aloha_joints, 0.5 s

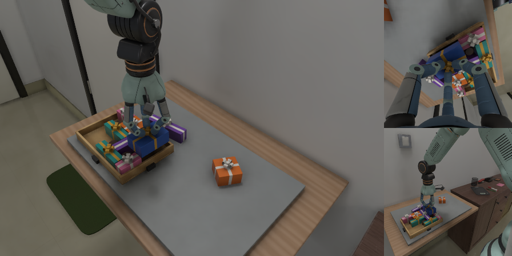R joints -21 27 106 -6 41 -104, 437 172 103, 0 -2 -100, -63 77 -1, 16, tips 0 -16 146, 15 9 146, -13 8 146. Torso joints 281. Base. Camera 222 -293 528, 46 61 -64, 81 -58 2
[-0.373, 0.476, 1.842, -0.097, 0.712, -1.813, 0.11, 0.000, -0.016, 0.146, 0.015, 0.009, 0.146, -0.013, 0.008, 0.146, 0.281, 0.000, 0.000, 0.000]

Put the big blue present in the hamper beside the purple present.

[-0.371, 0.527, 1.849, -0.107, 0.655, -1.803, 0.01, 0.000, 0.001, 0.138, -0.006, -0.004, 0.133, 0.005, -0.004, 0.133, 0.281, 0.000, 0.000, 0.000]
